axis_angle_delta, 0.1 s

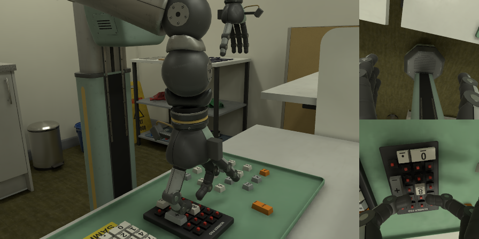R 568 -473 42, 1 6 -100, 15 99 7, 20, tips 0 -21 132, 23 102 130, 0 17 130, -23 103 129. L 399 94 276, 0 0 -100, 0 -100 0, 126, tips 0 76 145, 23 -74 147, 0 -74 147, -23 -74 147. Base. Camera 798 -882 327, -51 81 -27, 85 53 -2

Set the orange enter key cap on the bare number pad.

right position: 3.2 3.4 0.0; rotation: -0.27 0.07 -0.96 2.4; gripper: 1.8; thumb: 0.0 0.2 -0.2; index: 0.0 0.1 -0.1; middle: 0.0 0.0 0.0
left position: 0.0 0.1 0.0; rotation: -0.92 -0.38 0.12 0.1
base: 0.0 0.0 0.0
